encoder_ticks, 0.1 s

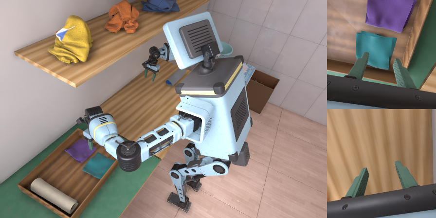R joints 105 39 -82 87 -97 82 136, 579 -207 123, 5 14 -99, 100 0 5, 57. L joints 109 76 -86 101 81 -89 26, 464 487 144, -1 12 -99, 0 -99 -12, 53. Torso joints 399. Base. Camera -138 975 1149, 31 -65 -69, -85 -51 10
3241,2494,1120,3035,950,2983,3598,57,3286,2907,1065,3196,2971,1032,2338,53,399,0,0,2048

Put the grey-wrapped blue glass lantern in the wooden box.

3241,2494,1120,3034,950,2982,3598,57,3280,2875,1071,3261,2984,1023,2423,53,399,0,0,2048
